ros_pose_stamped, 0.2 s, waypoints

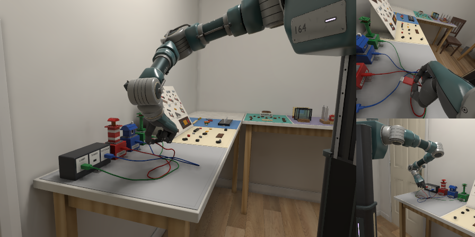R 400 -288 83, 19 -32 -93, -88 -48 -2, 0, tips 17 36 107, 19 52 108, 7 45 64, -10 43 57, -21 42 52. Base. Camera 524 428 281, -27 -95 -15, -96 27 1
pose: {position: {x: 0.4004, y: -0.2877, z: 0.0831}, orientation: {x: 0.842, y: -0.504, z: 0.169, w: 0.090}}
gripper: {position: 0.0000}
thumb: {thumb_x: 0.0173, thumb_y: 0.0363, thumb_z: 0.1065}
index: {index_x: 0.0194, index_y: 0.0523, index_z: 0.1080}
middle: {middle_x: 0.0068, middle_y: 0.0450, middle_z: 0.0643}
ring: {ring_x: -0.0100, ring_y: 0.0428, ring_z: 0.0574}
little: {little_x: -0.0214, little_y: 0.0416, little_z: 0.0518}
base: {forward: 0.0000, left: 0.0000, turn_left: 0.000}

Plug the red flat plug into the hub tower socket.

pose: {position: {x: 0.4929, y: -0.2645, z: 0.0518}, orientation: {x: 0.918, y: -0.350, z: 0.182, w: 0.051}}
thumb: {thumb_x: 0.0183, thumb_y: 0.0428, thumb_z: 0.1036}
index: {index_x: 0.0204, index_y: 0.0468, index_z: 0.1050}
middle: {middle_x: 0.0068, middle_y: 0.0450, middle_z: 0.0633}
ring: {ring_x: -0.0101, ring_y: 0.0429, ring_z: 0.0575}
little: {little_x: -0.0216, little_y: 0.0416, little_z: 0.0511}
base: {forward: 0.0003, left: -0.0002, turn_left: 0.000}
